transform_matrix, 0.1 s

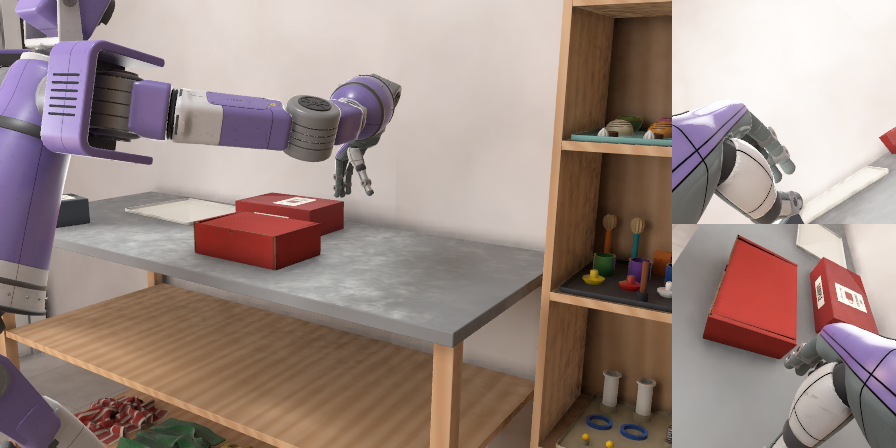R 596 -287 185, -6 -16 -99, 35 92 -17, 96, tips 15 -12 123, 21 105 125, 4 106 125, -13 107 121. L 317 572 130, 83 -15 -53, -52 10 -85, 18, tips 15 -30 124, 21 -63 126, 4 -63 125, -12 -63 122. Base. Camera -634 -1106 433, 80 56 -21, 58 -82 1
right matrix: -0.936 0.348 -0.059 0.596 0.353 0.922 -0.159 -0.287 -0.001 -0.170 -0.985 0.185; gripper: 0.096; thumb: 0.015 -0.012 0.123; index: 0.021 0.105 0.125; middle: 0.004 0.106 0.125; ring: -0.013 0.107 0.121
left matrix: -0.179 -0.521 0.834 0.317 -0.984 0.097 -0.151 0.572 -0.002 -0.848 -0.530 0.130; gripper: 0.018; thumb: 0.015 -0.030 0.124; index: 0.021 -0.063 0.126; middle: 0.004 -0.063 0.125; ring: -0.012 -0.063 0.122
base: 0.000 0.000 0.000

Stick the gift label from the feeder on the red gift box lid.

right matrix: -0.936 0.348 -0.059 0.597 0.353 0.922 -0.161 -0.285 -0.001 -0.172 -0.985 0.185; index: 0.022 0.106 0.124; ring: -0.012 0.107 0.121
left matrix: -0.180 -0.521 0.834 0.317 -0.984 0.095 -0.153 0.574 0.000 -0.848 -0.530 0.128; index: 0.021 -0.064 0.125; middle: 0.004 -0.064 0.125
base: 0.005 0.020 -0.003
